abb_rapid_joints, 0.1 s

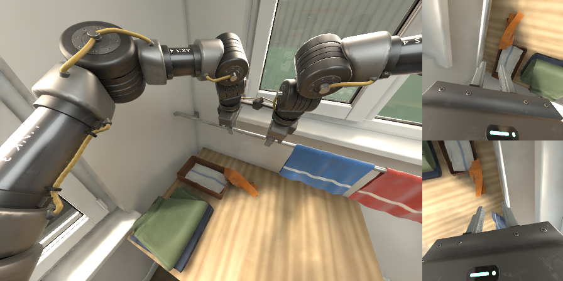R joints 129 25 -114 114 -71 6 110, 552 -189 426, 40 -3 -92, 84 -39 38, 38. L joints 118 -5 -103 72 -70 13 56, 613 -56 426, 34 -16 -93, -84 38 -38, 29. Torso joints 796. Base. Head 3 39. Camera 134 5 744, 78 4 -63, 5 -100 0
T_ROB_R: MoveAbsJ [129.0,25.0,-113.6,113.6,-70.8,6.4,109.6], vmax, fine, tool0;
T_ROB_R: g_MoveTo 37.9;
T_ROB_L: MoveAbsJ [117.5,-5.0,-103.4,71.9,-70.0,13.2,56.2], vmax, fine, tool0;
T_ROB_L: g_MoveTo 28.5;
Set_torso [796.5];
Set_base [0.0,0.0,0.0];
Set_head [2.9,39.0];

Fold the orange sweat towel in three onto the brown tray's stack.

T_ROB_R: MoveAbsJ [128.3,23.0,-112.5,119.2,-71.4,6.3,117.1], vmax, fine, tool0;
T_ROB_R: g_MoveTo 50.9;
T_ROB_L: MoveAbsJ [117.2,-1.1,-102.7,83.1,-69.7,10.9,62.8], vmax, fine, tool0;
T_ROB_L: g_MoveTo 51.5;
Set_base [0.1,0.0,0.0];
